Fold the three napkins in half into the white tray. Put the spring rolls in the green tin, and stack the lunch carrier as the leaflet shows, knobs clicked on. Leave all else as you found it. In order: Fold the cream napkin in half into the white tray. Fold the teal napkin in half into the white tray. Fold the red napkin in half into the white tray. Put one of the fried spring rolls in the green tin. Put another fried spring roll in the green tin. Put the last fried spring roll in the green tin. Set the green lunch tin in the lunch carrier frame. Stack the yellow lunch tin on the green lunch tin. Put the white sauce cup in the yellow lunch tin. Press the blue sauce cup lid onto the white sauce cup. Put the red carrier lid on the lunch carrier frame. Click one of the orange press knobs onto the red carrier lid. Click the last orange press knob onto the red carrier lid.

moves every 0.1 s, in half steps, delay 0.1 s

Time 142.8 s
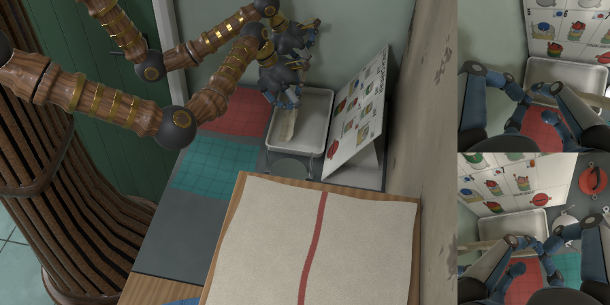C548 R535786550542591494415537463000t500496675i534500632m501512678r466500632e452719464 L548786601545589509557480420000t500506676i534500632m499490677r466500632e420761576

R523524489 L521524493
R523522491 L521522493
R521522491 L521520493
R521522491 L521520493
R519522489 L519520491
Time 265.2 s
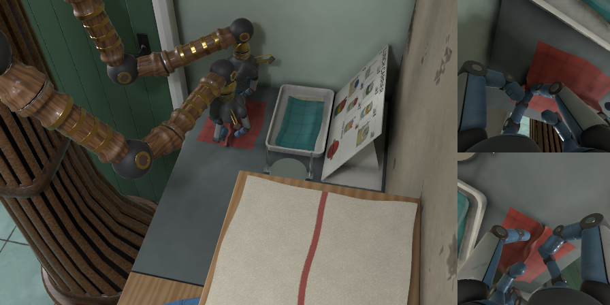C548 R482824559503600506412500548032t500476677i534500632m500527679r466500632e419753471 L492824606495600499582504443000t500504675i534500632m500486679r466500632e395770585

R496520497
R496522497500498502500
R497520496498496502500
R498516498
R496512499
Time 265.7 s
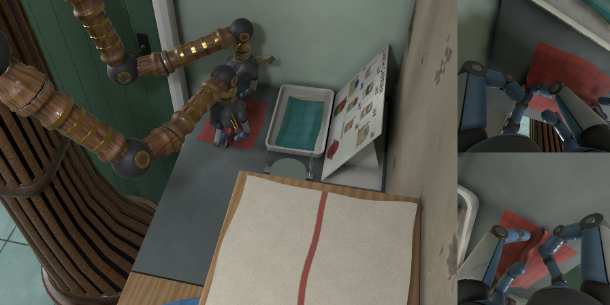C548 R482830559501600505411499545032t500476677i534500632m500527679r466500632e419753471 L492824606495600499582504443000t500504675i534500632m500486679r466500632e395770585

hold
hold
hold
hold
Rt500507503m500493500
hold
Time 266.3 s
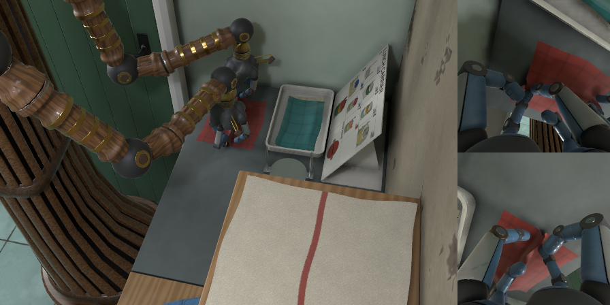C548 R481832559501600505411499545032t500476677i534500632m500527679r466500632e418753472 L492824606495600499582504443000t500504675i534500632m500485679r466500632e395770585

Rt500509501m500493500
Rt500515495m500491498
Rt500517493m500490497
Rt500514494m500489496
Rm500489495
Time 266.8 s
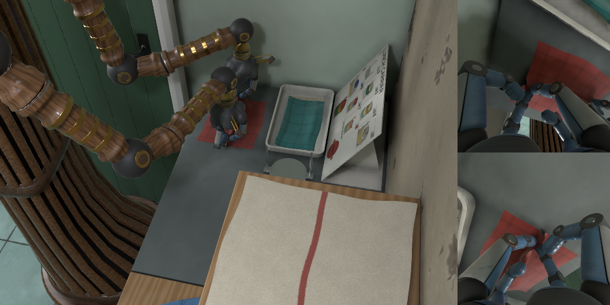C548 R481832559501600505411499545000t500496675i534500632m500515678r466500632e418754472 L492824606495600499582504443000t500504675i534500632m500486679r466500632e395770585

Rm500488495
Rm500488494
Rm500487494
Rm500487493
hold
Rm500486492
R498494498 L498496498
R498490498 L498494498502500498500
R498486498 L498494498
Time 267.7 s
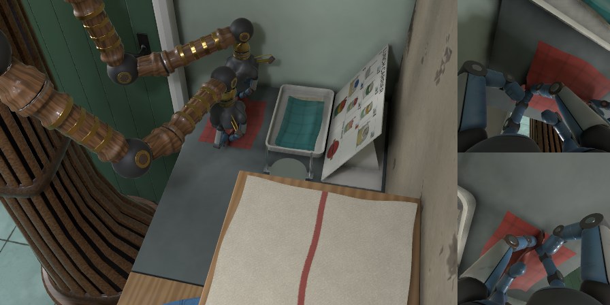C548 R481831559501600505411499545000t500495676i534500632m500514679r466500632e418753472 L492824606495600499582503443000t500504675i534500632m500486679r466500632e395770585

R498480498500502498500 L498492498500502498500
R498476498500504498500 L498490498499502496500
R496476499500504498500 L498490500
R498476498 L498490498502502498500
R498476498500502498500 L498492498502502498500
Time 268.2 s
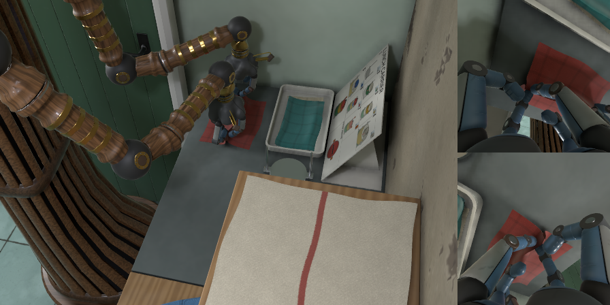C548 R481826559503600505412500547000t500495676i534500632m500514679r466500632e418754471 L492822606498600499582502442000t500504675i534500632m501485679r466500632e393770586

R498476498502504498500 L498492498499500496500
R496480499500504498500 L498492498
R496484499500502498500 L498492498
R496488499 L498494498502502498500
R498494498
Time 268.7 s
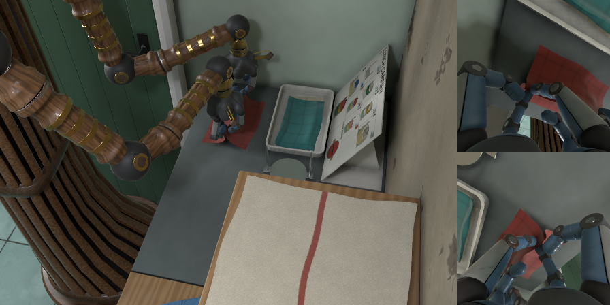C548 R481821559505600505413502549000t500495676i534500632m500514679r466500632e418754470 L493820606500600499581500442000t500504675i534500632m501485679r466500632e392770586

L498498498500500500500
hold
hold
hold
R498490498 L498490500502500498500
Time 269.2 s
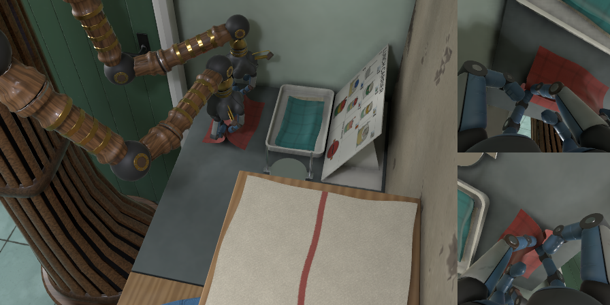C548 R481820559505600505413502549000t500495676i534500632m500514679r466500632e418754470 L493820606500600500581500442000t500504675i534500632m501485679r466500632e392770586

R498482498 L498482500
R498476500500500498500 L496476499502502498500
R498474500 L498472498503502496500
R498470500501502496500e509494495 L498470500503500494500
R498466500 L498466500503500494500
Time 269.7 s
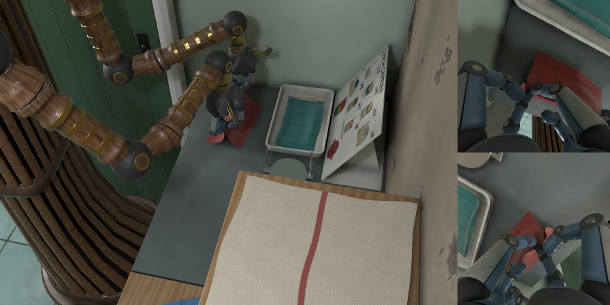C548 R481815559506600505413503550000t500495676i534500632m500514679r466500632e418753470 L493815606503600502581499441000t500504675i534500632m501485679r466500632e391771587

R498462500501500496500 L498462500503502494500
R498460502499500494500 L498460502505504491500
R499458504499502494500 L496458503505502491500
R501456504499502492500 L498456502505502489500
R504450503499502490500 L504450503504504487500
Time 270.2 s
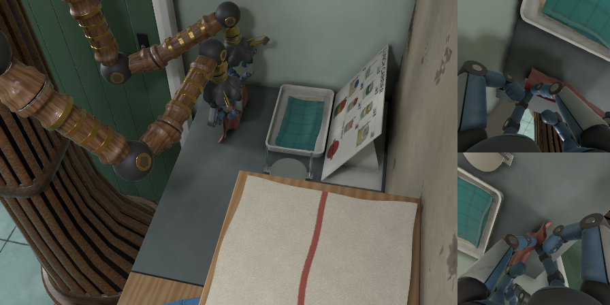C548 R481804561512599506414507551000t500495676i534500632m500514679r466500632e420752468 L493804607511599505579494439000t500504675i534500632m501485679r466500632e389771587

R511446505500502488500 L510446503506504485500
R518446502500504486500 L518446502506504483500
R526450501498504484500 L526450501506504483500
R533462502498502488500 L534462500506502487500
R536476499499502492500 L538476497507502491500
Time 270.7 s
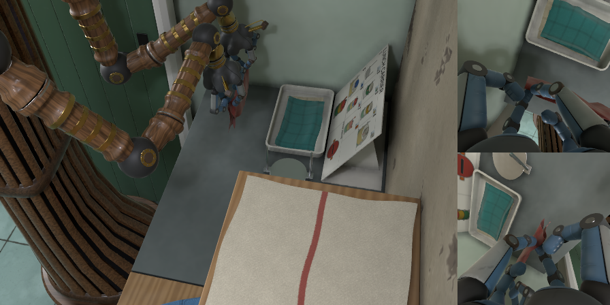C548 R487791562524597504417518553000t500495676i534500632m500514679r466500632e424750469 L499790608526596510576486436000t500504675i534500632m501485679r466500632e389771587

R546484494499502494500 L546484494505500493500
R551488491499502494500 L553488489505500493500
R559490488 L559490488505500495500e552486467
R563492488502502498500 L563490486503500496500
R565492485 L564492483
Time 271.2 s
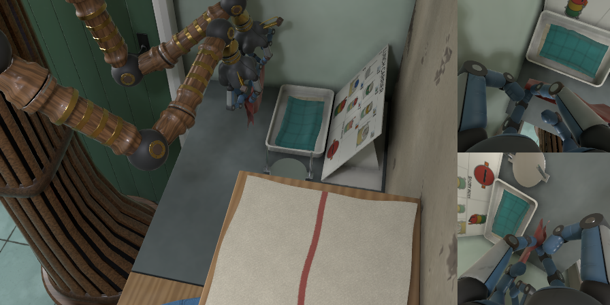C548 R502787560528596503419522554000t500495676i534500632m500514679r466500632e431744470 L514787607530594514575485435000t500503674i534500632m501485679r466500632e399769581

R561496486 L561496486504500497500
R559496486 L559498486
R558498484 L556498484502500500500
R558500484500500500500 L556498484
R556500484502500502500 L556500484500500502500
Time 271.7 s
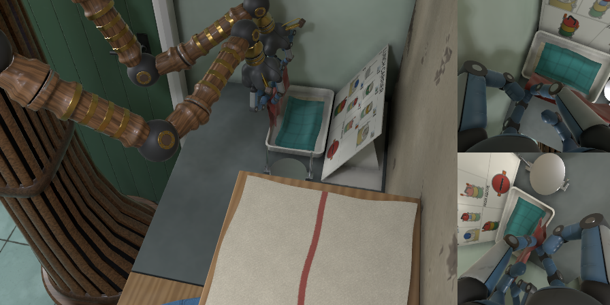C548 R520787556528596503419522555000t500495676i534500632m500514679r466500632e438737471 L532787603531594515575486435000t500503674i534500632m501485679r466500632e414763574

R554500485 L556500484
R554500485502500502500 L554500483502500500500
R552500483 L552500483502500502500
R550500483 L551500485
R550504483500500502500 L552500485500500500500
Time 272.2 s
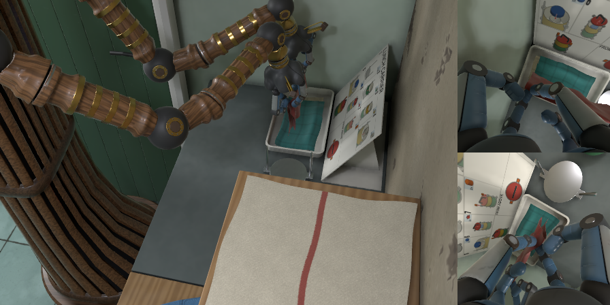C548 R536788553525597504419519555000t500495676i534500632m500514679r466500632e445728474 L548788599528595516575489435000t500503674i534500632m502485679r466500632e429755570

R552502483 L550502483502502502500
R549504486502500502500 L548504484502502502500
R543506486 L543506486
R537506487502500500500 L537506489500500500500
R527508490 L529508488
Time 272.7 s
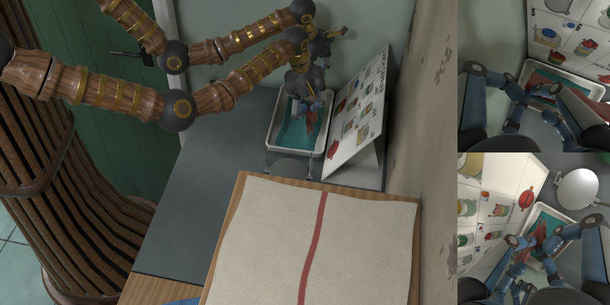C548 R550790549523597505418516555000t500495676i534500632m500514679r466500632e451719480 L561790596525595516575491434000t500502674i534500632m502485679r466500632e441746568

R521510489 L523510491
R515514492 L515514494
R511516494 L511516494
R507520495 L507520495
R503520496 L503520496
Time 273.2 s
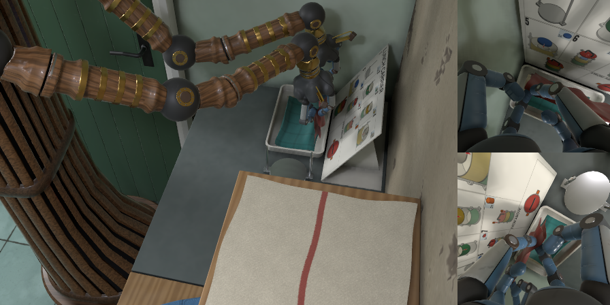C548 R556795547523597505418516555000t500495676i534500632m500514679r466500632e453715485 L567795594525595516575491435000t500502674i534500632m502485679r466500632e446742568

R501516496 L502514498
R497506496500500500500 L500506498
L498500498
R496498497
hold
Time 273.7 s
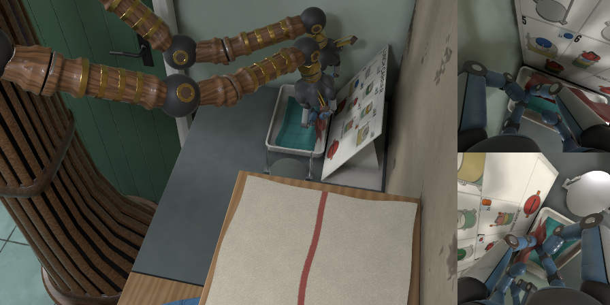C548 R557798547522597505418516555000t500495676i534500632m500514679r466500632e453714487 L568798594526595516575491434000t500502674i534500632m502485679r466500632e447742568

hold
hold
hold
hold
hold
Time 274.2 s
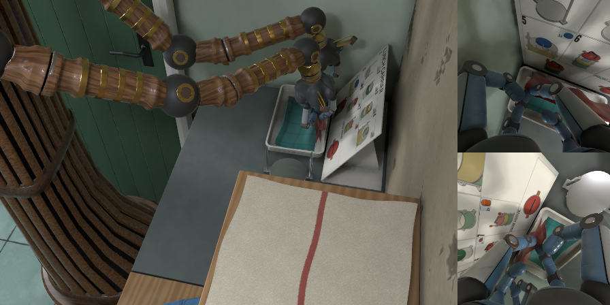C548 R557798547523597505418516555000t500495676i534500632m500514679r466500632e453714487 L568798594526595516575491434000t500502674i534500632m502485680r466500632e447742568

hold
hold
hold
hold
hold
hold
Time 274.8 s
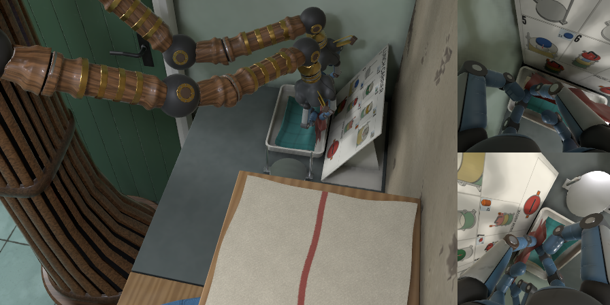C548 R557798547523597505418516555000t500495676i534500632m500514679r466500632e453714487 L568798594526595516575491434000t500502674i534500632m503485680r466500632e447742568

hold
hold
hold
hold
hold
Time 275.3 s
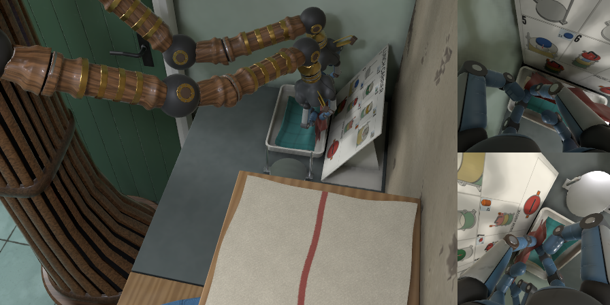C548 R557798547523597505418516555000t500495676i534500632m500514679r466500632e453714487 L568798594526595516575491434000t500502674i534500632m503485680r466500632e447742568

hold
hold
hold
hold
hold
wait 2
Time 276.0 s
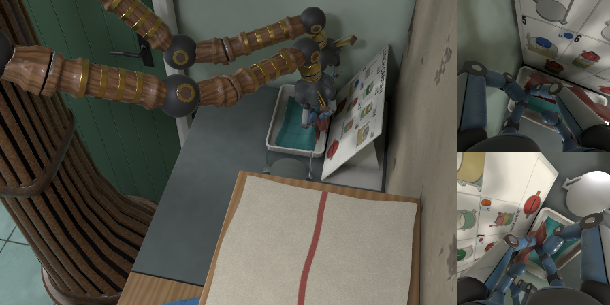C548 R557798547523597505418516555000t500495676i534500632m500514679r466500632e453714487 L568798594526595516575491434000t500502674i534500632m503485679r466500632e447742568

hold
hold
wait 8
R492502499 L492502499
R486510500 L488510502
R482514500 L484514502
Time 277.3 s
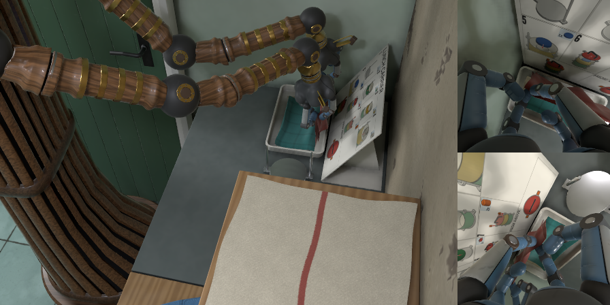C548 R557799547523597505418516555000t500495676i534500632m500514679r466500632e453714487 L568798594526595516575491434000t500502674i534500632m503485679r466500632e446742568

R480516503 L482516502
R478516503 L480518503
R476518501 L478518503
R474518501 L474518503
R474518503 L472518504
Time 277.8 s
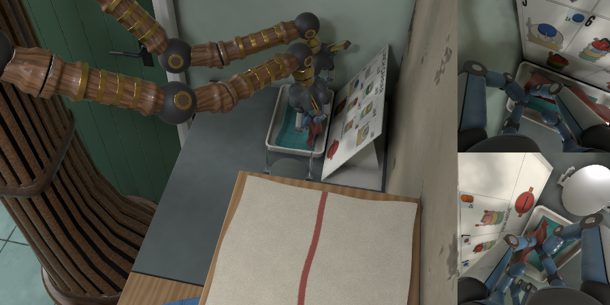C548 R552804548523597505418516555000t500495676i534500632m500514679r466500632e450719486 L564804595526595516575491434000t500502674i534500632m503485680r466500632e442746569

R471520506 L471520506
R469520506 L473520508
R469520506 L471522506
R468522504 L470520504
R468520504 L469522506500500502500
